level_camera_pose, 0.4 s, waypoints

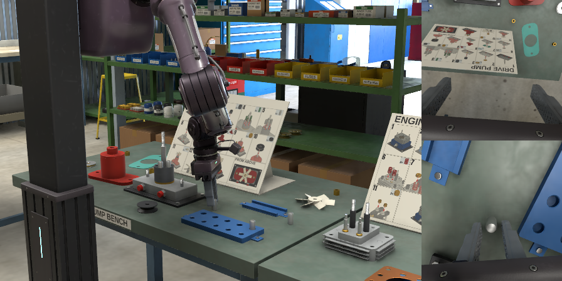R -1 545 1577, 12 99 -4, -25 -1 -97, 27. L -44 24 1960, 0 100 0, -74 0 68, 110. Base. Camera 574, 0 23 97, 100 1 0
R500636644512599496475499403027 L489506740500600500426500568110 B500500500

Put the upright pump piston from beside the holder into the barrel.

R500637644512599497474500403010
